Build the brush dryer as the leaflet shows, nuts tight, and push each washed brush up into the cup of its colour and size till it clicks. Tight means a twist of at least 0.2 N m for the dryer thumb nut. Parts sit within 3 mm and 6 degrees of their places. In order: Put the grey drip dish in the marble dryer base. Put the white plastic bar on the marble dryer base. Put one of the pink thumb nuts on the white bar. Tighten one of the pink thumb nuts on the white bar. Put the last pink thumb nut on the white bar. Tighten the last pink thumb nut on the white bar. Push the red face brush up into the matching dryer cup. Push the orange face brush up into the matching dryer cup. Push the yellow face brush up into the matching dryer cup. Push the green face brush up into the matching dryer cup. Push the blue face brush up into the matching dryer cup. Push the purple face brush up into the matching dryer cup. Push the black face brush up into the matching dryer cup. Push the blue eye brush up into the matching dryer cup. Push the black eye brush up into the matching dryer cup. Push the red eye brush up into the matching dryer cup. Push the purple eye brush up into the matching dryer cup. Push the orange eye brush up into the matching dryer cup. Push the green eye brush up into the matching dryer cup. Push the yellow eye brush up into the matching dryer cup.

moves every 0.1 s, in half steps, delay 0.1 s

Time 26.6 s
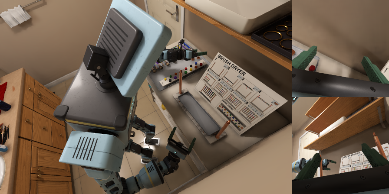C556 R514683306542430558581501441100e423706241 L564679448595523523531455417110e442670468

R496470502493486489500 L496522476466492521500
R496464502490484485500 L492534463447486533500
R495470504491484488500 L488544455434482544500
R496482502 L481548451429480551500
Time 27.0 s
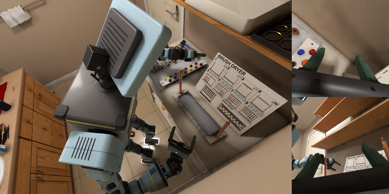C556 R513678306531431565586491449100e427704237 L562684442586546520547440435072e447668470

L475548449429480555500e552492499
R500500500498500499500 L468548452434484563500e551494496
L459544459443496571500e550488498
L445534478461522572500e542474504
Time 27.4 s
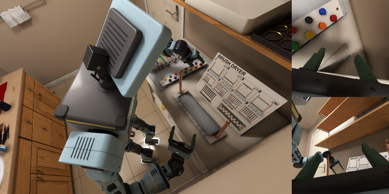C556 R513676307528432567587488452100e430703235 L556695432555584498580446474072e458666470

R500500500 L434526500477548568500e535466507
L430518518499566556500e534464506
L432514531517576541500e530468504
L440516536529578522500e507466511
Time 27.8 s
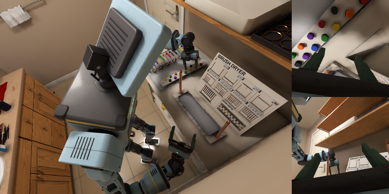C556 R513676307528432567587488452100e430703235 L542700433507598480583483446072e467659471

L449516537530574504500
L462516528522558495500
L478518517511536493500
L490530508506518494500
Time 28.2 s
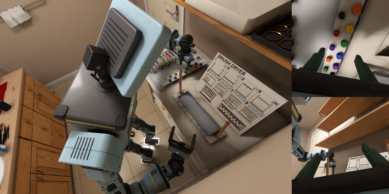C556 R513676307528432567587488452100e430703235 L533704440498600498548499412072e465650474

L498538503
L500526500500502500500
L500508500
hold
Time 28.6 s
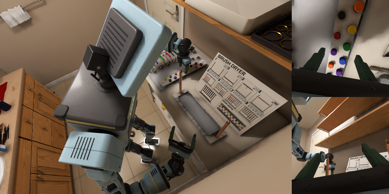C556 R513676307528432567587488452100e430703235 L532709441500600500543500410072e463650475

hold
L500516500
L500534500
L498546499
L498548499501500498500
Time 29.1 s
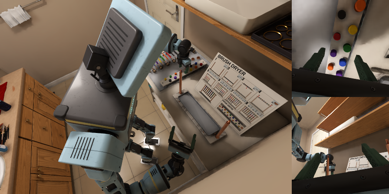C556 R513676307528432567587488452100e430703235 L532713441500600500543500410072e463652474

L500544500
L500534500
L500518500
L500506500
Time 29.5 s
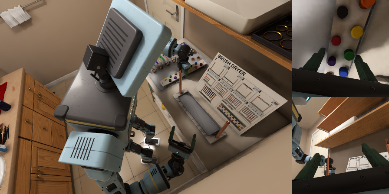C556 R513676307528432567587488452100e430703235 L532722441500600500543500410072e462657473

hold
L500500500500500500460
L500500500500500500460
L500500500500500500460
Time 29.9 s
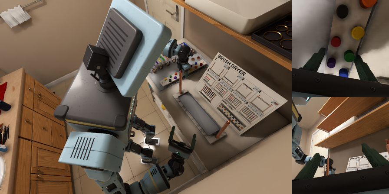C556 R513676307528432567587488452100e430703235 L532723441501600500543500410065e462657473

L500500500500500500490
L500500500500500500490
L500500500500500500490
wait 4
L500478500
L498454499
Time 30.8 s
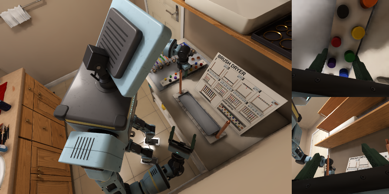C556 R513676307528432567587488452100e430703235 L532722441500600500543500410058e462657473

L499430495499498502500
L492418486498494503500
L483412471496488507500e505470508
L472410453494482510500
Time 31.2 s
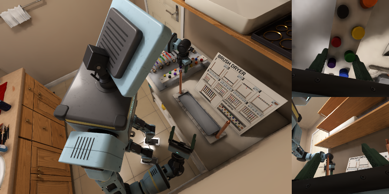C556 R513676307528432567587488452100e430703235 L531707439499600499547500412058e463650475

L467406443491478511500
L466400437488478512500e518474501
L465396434488476512500e522466502
L468396434489474510500e526470499
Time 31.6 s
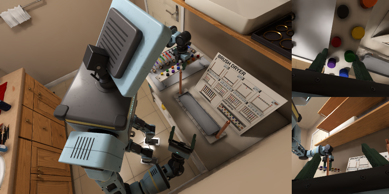C556 R513676307528432567587488452100e430703235 L523687426492599491560498420058e465645475

L471396433488470509500e533496492
L472396434489468507500e543514484
L481408439491468504500e545502483
L494422445496466500500e550488483
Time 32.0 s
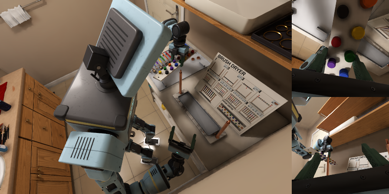C556 R513676307528431567587488452100e430703235 L517665412490598481577496437058e472643474

L513446440502460501500e572494471
L533464431507454500500e591496455
L545476418511450497500e601486442
L548482405513448498500e601468435
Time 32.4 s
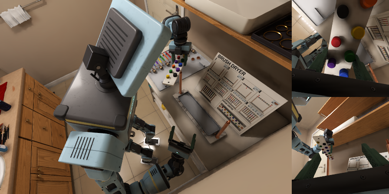C556 R513676307528431567587488452100e430703235 L520654399496598482593497465058e487641467

L548486398512446500500e596450427
L551486393512446500500e588432420
L552488391511446502500e578422414
L552488391511446502500e566410407
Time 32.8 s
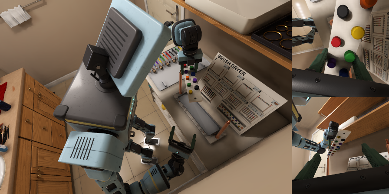C556 R513676307528431567587488452100e430703235 L531652376501600492600499504058e508631450

L547492400509452501500e548414412
L540494414506458501500e538438415
L528510438503468502500
L519530458502480501500
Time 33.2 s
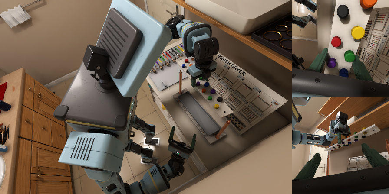C556 R513676306528431567587488452100e430703235 L540650356501600499592499539058e519614431

L511544478500490500500
L504542493
L500528500
hold
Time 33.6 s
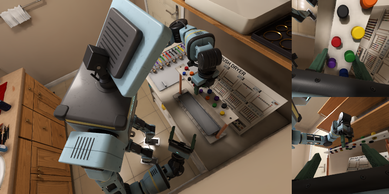C556 R513676307528432567587488452100e430703235 L542659352501600500590499545058e522617425

hold
L502502497
L503506495
hold
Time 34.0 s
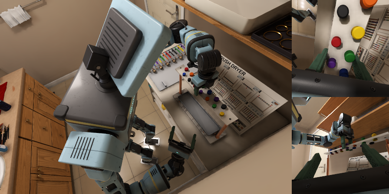C556 R513676307528432567587488452100e430703235 L542660352501600500590499545058e522618425

L501500498
hold
hold
L499504502
L499510502
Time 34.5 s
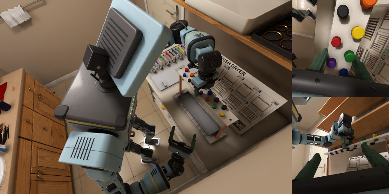C556 R513676307528432567587488452100e430703235 L542661351501600500590499544058e522618425

L499514502
L500514500
L500516500
L500516500
